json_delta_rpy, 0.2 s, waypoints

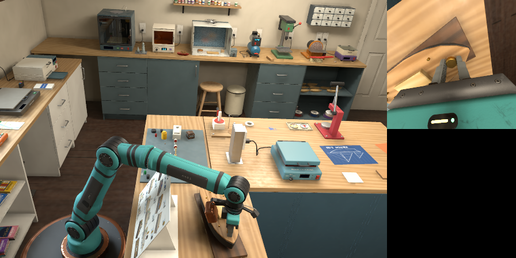R 785 -328 107, 0 0 -100, -17 -99 0, 27. Base. Camera 536 -1240 1127, 6 86 -51, 100 -4 6

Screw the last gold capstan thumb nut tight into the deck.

{"arm": {"position": {"x": 0.2, "y": 0.2, "z": 0.4}, "rotation": {"roll": 0.1, "pitch": 0.0, "yaw": 0.1}, "grip": 0.36}, "base": {"forward": 0.0, "left": 0.2, "turn_left": 0.0}}
